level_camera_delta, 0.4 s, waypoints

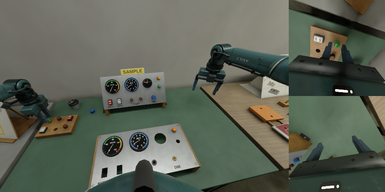R 333 358 478, 0 100 -1, 92 0 -39, 94. L -534 465 370, -1 100 0, -22 0 97, 31. Base. Head 0 40. Camera 523, 0 64 77, 100 0 0

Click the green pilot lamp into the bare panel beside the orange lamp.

R500500500 L500507499 B500500500
